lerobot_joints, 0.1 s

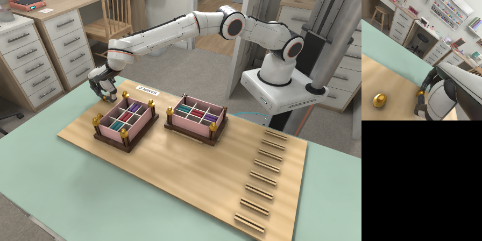R joints -1 61 41 -55 70 48, 896 -84 17, 0 -1 -100, 59 -81 1, 2, tips 24 48 154, 26 81 156, 9 62 94, -14 58 84, -30 58 76. Torso joints 393. Camera 853 740 632, -25 -67 -70, -94 35 1
{"j1.pos": -1.0, "j2.pos": 60.7, "j3.pos": 40.8, "j4.pos": -54.6, "j5.pos": 70.3, "j6.pos": 48.4, "grip.pos": 1, "thumb_x.pos": 24.1, "thumb_y.pos": 48.3, "thumb_z.pos": 154.0, "index_x.pos": 25.9, "index_y.pos": 81.5, "index_z.pos": 156.5, "middle_x.pos": 9.2, "middle_y.pos": 61.8, "middle_z.pos": 94.0, "ring_x.pos": -13.9, "ring_y.pos": 58.0, "ring_z.pos": 84.1, "little_x.pos": -30.5, "little_y.pos": 58.0, "little_z.pos": 75.9, "t1.pos": 392.7}

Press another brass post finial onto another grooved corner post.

{"j1.pos": -1.0, "j2.pos": 60.0, "j3.pos": 40.4, "j4.pos": -54.6, "j5.pos": 71.5, "j6.pos": 47.2, "grip.pos": 0, "thumb_x.pos": 25.4, "thumb_y.pos": 58.8, "thumb_z.pos": 150.0, "index_x.pos": 27.8, "index_y.pos": 70.8, "index_z.pos": 151.3, "middle_x.pos": 9.2, "middle_y.pos": 62.8, "middle_z.pos": 90.0, "ring_x.pos": -13.9, "ring_y.pos": 59.0, "ring_z.pos": 80.1, "little_x.pos": -30.5, "little_y.pos": 59.0, "little_z.pos": 72.8, "t1.pos": 392.8}
